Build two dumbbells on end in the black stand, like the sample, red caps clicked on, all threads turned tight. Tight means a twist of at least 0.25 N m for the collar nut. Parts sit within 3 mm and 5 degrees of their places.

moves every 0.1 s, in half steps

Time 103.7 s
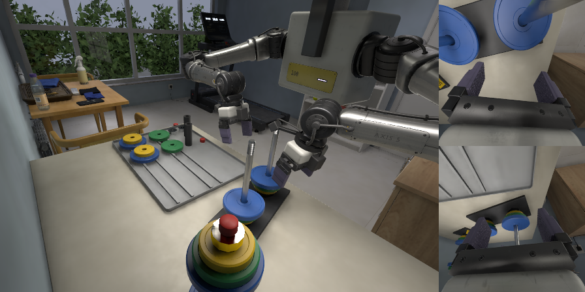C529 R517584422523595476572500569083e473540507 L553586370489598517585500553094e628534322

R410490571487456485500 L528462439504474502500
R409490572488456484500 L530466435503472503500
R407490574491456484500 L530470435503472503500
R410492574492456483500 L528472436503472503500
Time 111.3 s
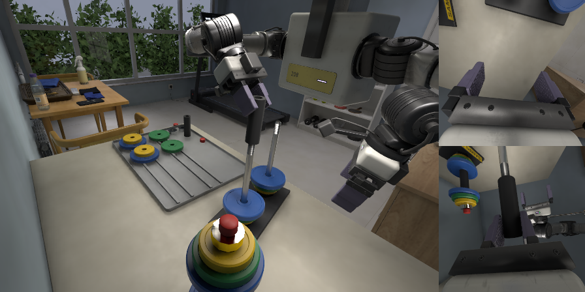C529 R521539361544571445578500563031e483515466 L567571340479597515557500582094e658520327

R500508500
R500506500
hold
hold
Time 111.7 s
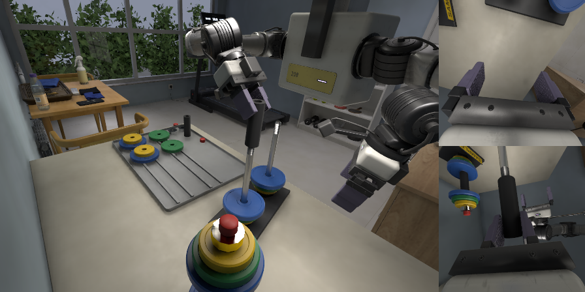C529 R521540361544571445578500563031e483516466 L567571340479597515557500582094e658520327

hold
R500512500
R500528500
R500552500e500528503
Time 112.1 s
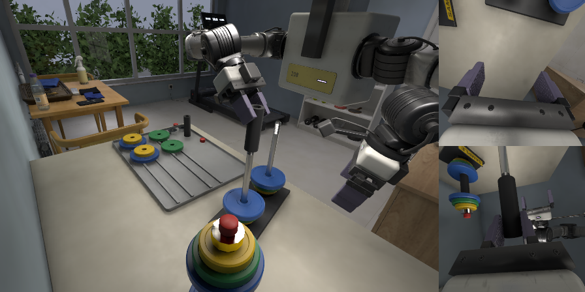C529 R521544361544571445578501563031e483517466 L567571340479597515557500582094e658520327

R500572500e501538501
R500586500e503546503
R501590501e504548502
R500590500e507550502
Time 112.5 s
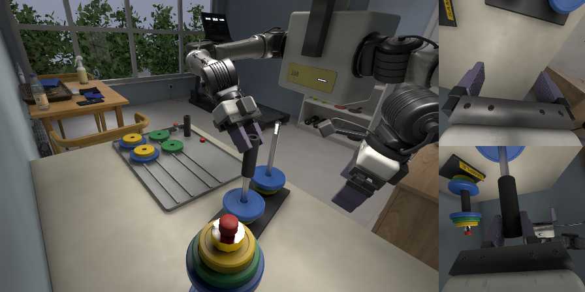C529 R521563361544571445578501563031e484527466 L567571340479597515557500582094e658519327

R500588500e510554502
R500580500e510544502
R500566500
R499546501
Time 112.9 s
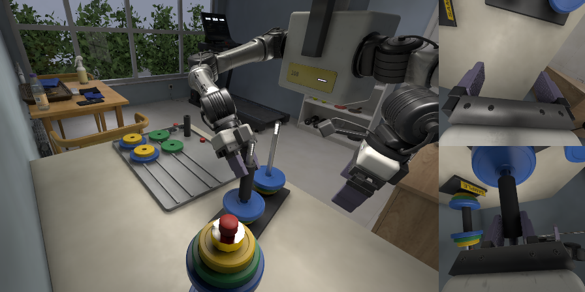C529 R521579361545571445578500563031e486537466 L567571340479597515557500582094e658519327

R500526500
R500516500
R500508500
R499504501
R499506501500500500525
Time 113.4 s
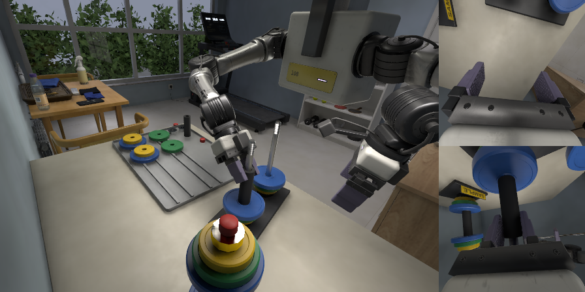C529 R521582361545571445578500563031e487539466 L567571340479597515557500582094e658519327

hold
hold
hold
hold
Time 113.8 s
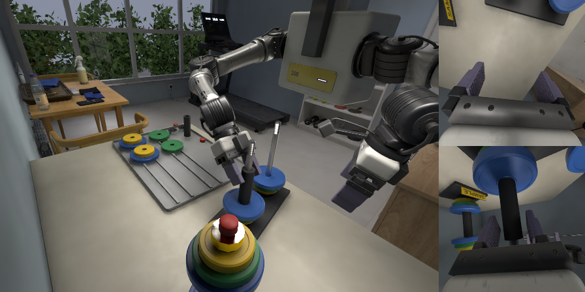C529 R521583361545571445578500563054e487540466 L567571340479597515557500582094e658519327

hold
hold
hold
R492494510
R481488523501500499500
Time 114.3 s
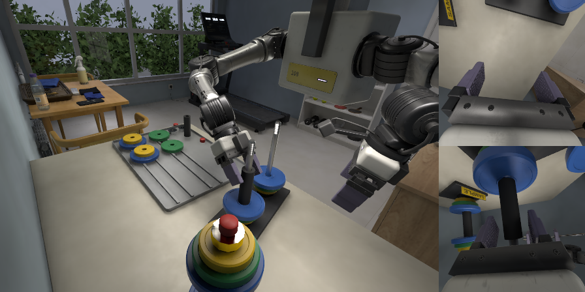C529 R520582361545571445578500563056e486540467 L567571340479597515557500582094e658519327

R467482541503502500500
R457478553503506503500
R453480562508520506500e459452559
R453488567518532511500
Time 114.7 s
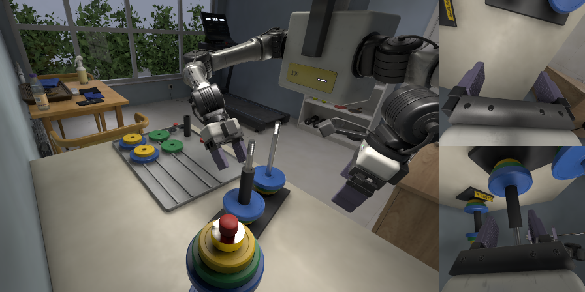C529 R512578372539573444582500557056e479534478 L567571340479597515557500582094e658519327

R451494577526544514500
R451498586532554514504
R453502594536558510500
R455506596536558507500
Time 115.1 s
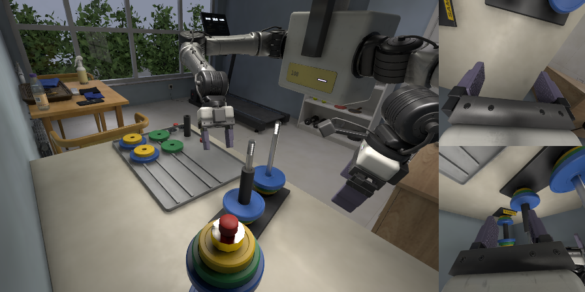C529 R501577391511588453597500523059e473519489 L567571340479597515557500582094e658519327

R456508597538558503500e488460538
R457508599538558500500e491462538
R460506599538558495500e493470539
R461506600537558490500e494480538
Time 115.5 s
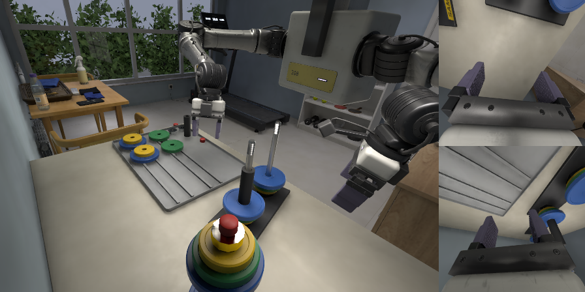C529 R492579412496597477598500479060e471511498 L567571340479597515557500582094e658519327

R464506600537558488500
R464504597536558483500
R467506598532558479500
R467504598531558477500
